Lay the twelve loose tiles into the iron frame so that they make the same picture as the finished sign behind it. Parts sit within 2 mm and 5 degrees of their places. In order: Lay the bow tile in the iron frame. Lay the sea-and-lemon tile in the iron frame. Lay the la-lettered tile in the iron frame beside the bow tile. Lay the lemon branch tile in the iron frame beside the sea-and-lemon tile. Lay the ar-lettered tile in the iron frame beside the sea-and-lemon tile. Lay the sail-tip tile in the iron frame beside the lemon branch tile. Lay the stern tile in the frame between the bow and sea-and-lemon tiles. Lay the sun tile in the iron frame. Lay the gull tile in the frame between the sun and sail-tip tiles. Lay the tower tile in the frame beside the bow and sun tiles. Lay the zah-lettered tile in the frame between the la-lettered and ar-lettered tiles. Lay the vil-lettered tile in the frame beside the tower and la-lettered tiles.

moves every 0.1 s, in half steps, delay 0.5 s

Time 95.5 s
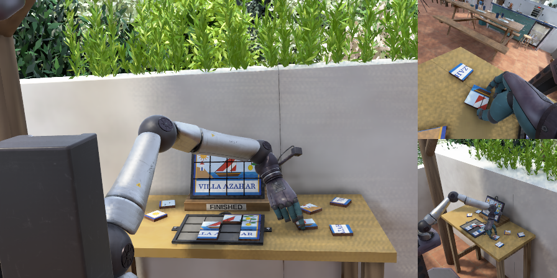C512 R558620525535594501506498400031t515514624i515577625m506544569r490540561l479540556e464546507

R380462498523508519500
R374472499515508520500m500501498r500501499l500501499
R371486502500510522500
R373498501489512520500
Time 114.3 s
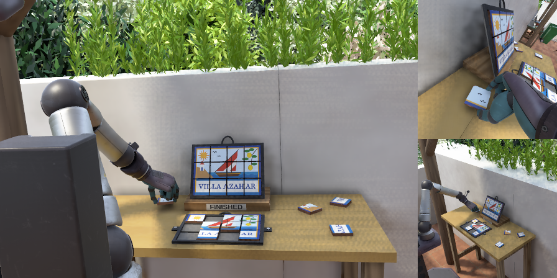C512 R456613568498594535600499507032t515513624i515576625m506543566r490540559l479540554e419516473

R552488437494576518500
R554492452494578516500t501524496m500501500r499501499
R555496466493578514500
R557498476495576513500
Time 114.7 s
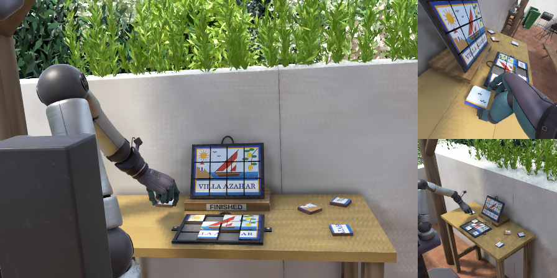C512 R460609547502594534597507475032t515513624i515576625m506544563r490541557l478541552e425510461

R557500487495576513500
R560502494492576512500
R560504503489576511500
R561506511489574509500
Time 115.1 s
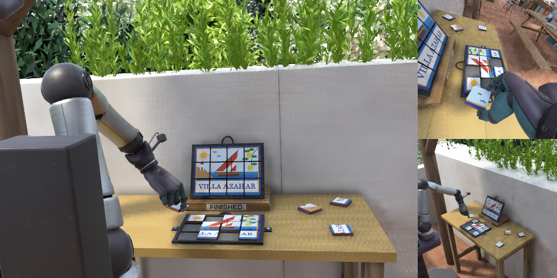C512 R470607537507596528573514433033t515513624i515576625m506545563r490542556l478542551e426511465

R559508521488570507500
R555510529488564507500
R545512531489552505500
R534510529493538503500
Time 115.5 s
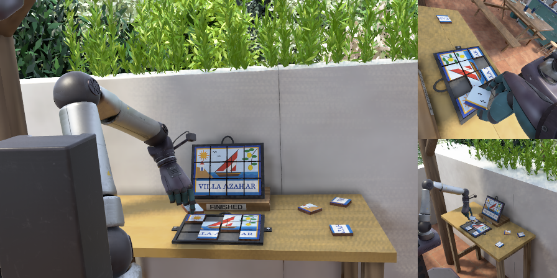C512 R480608536512597519533514407033t515513624i515576625m506545563r489543556l478542551e427517479

R518506518496520502500
hold
hold
hold
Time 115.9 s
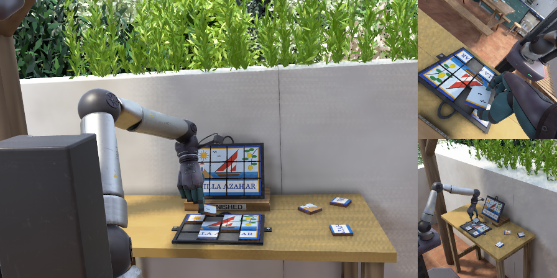C512 R490610540513599506493507400033t515513624i515576625m506545563r489543556l478542551e435529496

R501510497
R500522496501500502500
R500526496
R501520497
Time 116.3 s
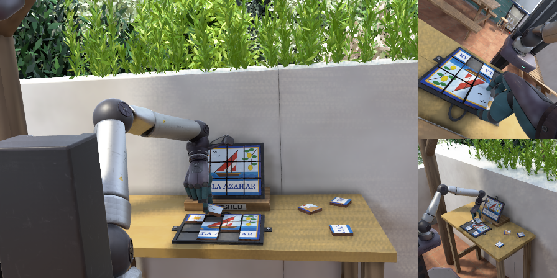C512 R492610542513599503484505401033t515513624i515576625m506545563r489543556l478542551e438533500

R501510497
R503506497
R504502494498500501500
R505502491
R504502494492498497500
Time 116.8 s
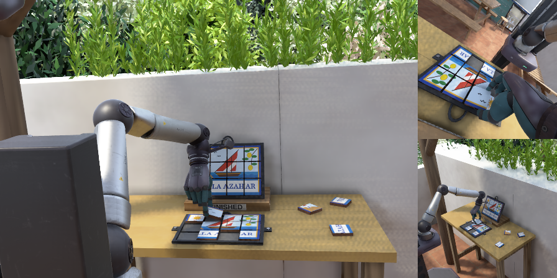C512 R492614542512599503484505401033t515513624i515576625m506545563r489543556l478542551e438534501

R502504495489498494500
R502504499489498494500
R502502499492498497500t501518497i502484497
R501502497496498495500t501506500i501494500
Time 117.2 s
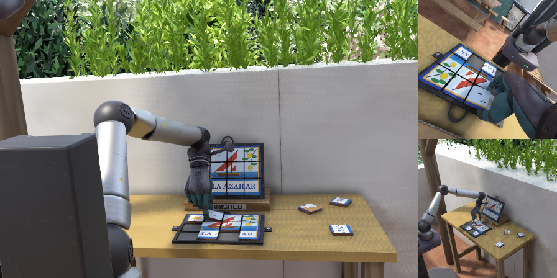C512 R492615542512599503484504401033t515513624i515576625m506545563r489543556l478542551e438535502

R499502498498500494500t500499500i500501500
Rt501497500i500503500
Rt501496500i500505500
Rt501493500i500510500m500499505r500500503l500498504
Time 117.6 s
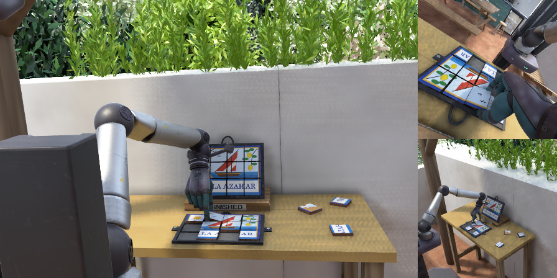C512 R493616541515599497485499401033t514513624i515576625m506545563r489543556l478542551e438537504

Rt500496500i500507500m500500506r500499504l500499503
Rt500499500m500500506r501498507l501498506
R501498497m500500506r500499504l501499502
R501486497m500499505r500500504l500500502
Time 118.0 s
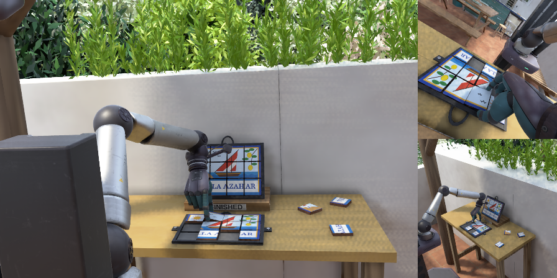C512 R493617541517598495485498401037t515510624i515579625m506545563r489543556l478542551e437538504

R504474498502498499500t500501500r500500502l500500502
R522460500506492500500m500499502r500500502
R548456500513486501500r500500502
R582462500522476500500r500500502l501500502
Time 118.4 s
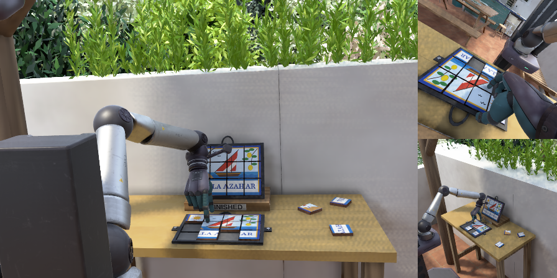C512 R493616541517598495485498401044t515506624i515586625m506545569r490541561l478540555e437538504

R609474502524470496500
R625484504522464491500r500499501
R630490504519464488500
R630494504511464485500
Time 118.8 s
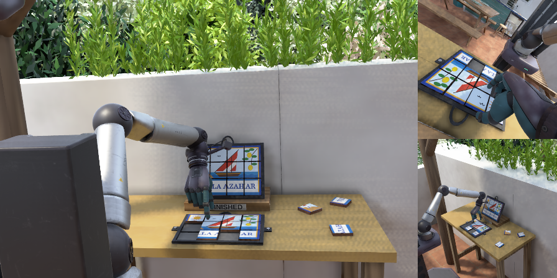C512 R495612541517598498488500401043t515507624i515586625m506543574r490541564l478539558e438535502

R628496505506466482500
R629502507500466480500
R629504509496466480500
R628510512492466480500
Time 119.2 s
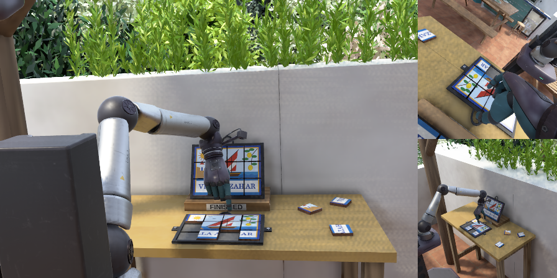C512 R514607543519597515507514401043t515507624i515586625m506543574r490540566l479539559e444531499

R625512515487468479500
R619520520486472482500
R607524523487474484500
R577530524491482489500
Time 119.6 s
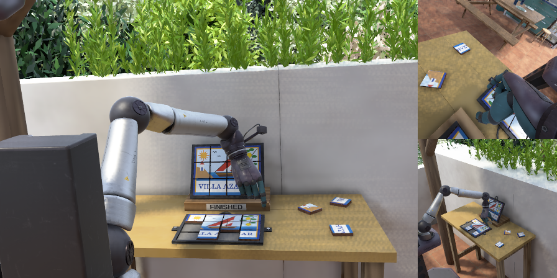C512 R537607545524594522529515405043t515507624i515586625m506543574r490540566l479539559e452535501

R549528523495488493500
R522520517
R508508508499498498500
hold
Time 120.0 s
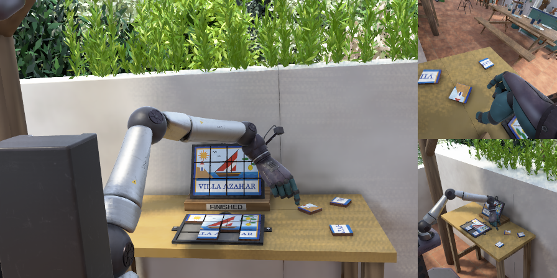C512 R560609547530593520547504412043t515507624i515586625m506543574r490540566l479539559e462544506

hold
hold
hold
hold
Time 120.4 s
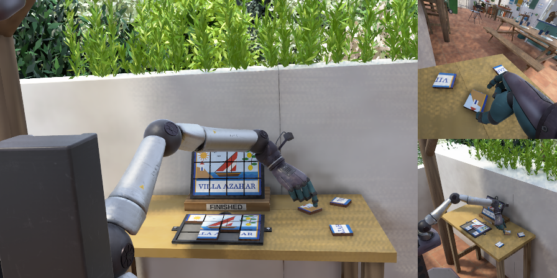C512 R568614551532593519554499416043t515507624i515586625m506543574r490540566l479539559e467550509

hold
hold
R497498497
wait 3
R500508500
R500518500
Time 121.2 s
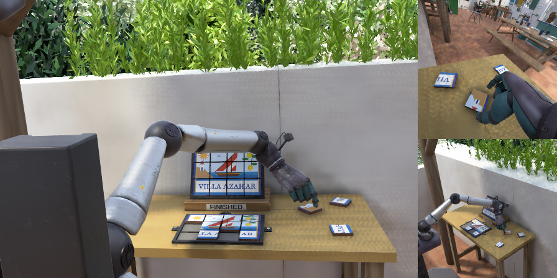C512 R568614551533593519553498416043t515507624i515586625m506543574r490540566l479539559e467550509

R499526498
R499524498
R499518498
R500514500t500505500i501494500
R499510498t500511500i501488500
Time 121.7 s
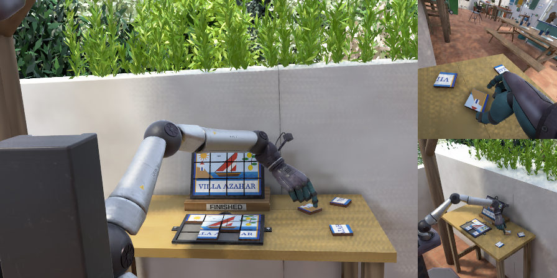C512 R568614551533593519554498416043t515507624i515586625m506543574r490540566l479539559e467550509

R499506498t500511500i500488500
Rt500510500i500489500
Rt499503500i500496500
Rt500511499i502489498m500500498r500500497l500500498
